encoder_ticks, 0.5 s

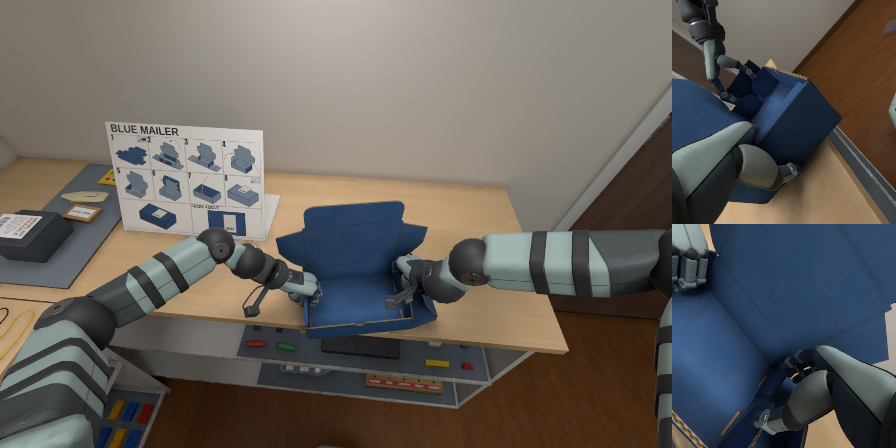R joints 103 30 53 111 38 32 -33, 503 -101 895, 0 0 -100, 97 26 0, 59, tips 12 3 104, 18 75 105, 3 75 105, -11 75 103. L joints 54 43 113 89 56 -1 -135, 468 115 834, 1 -5 -100, -20 98 -5, 3, tips 13 -31 104, 18 -47 105, 4 -48 105, -11 -48 102. Torso joints 782. Base. Head 6 49. Camera 130 9 1513, 66 7 -75, 11 -99 0
3222,2387,2649,3310,2481,2412,1672,59,12,3,104,18,75,105,3,75,105,-11,75,103,2662,2533,3338,3066,2691,2033,516,3,13,-31,104,18,-47,105,4,-48,105,-11,-48,102,782,0,0,2048,2117,2600

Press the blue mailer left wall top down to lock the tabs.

3238,2383,2655,3309,2505,2384,1689,60,12,3,104,18,75,105,3,76,106,-11,75,103,2661,2533,3337,3066,2690,2033,516,0,18,-62,87,17,-30,96,4,-38,100,-10,-44,100,782,0,0,2048,2117,2600
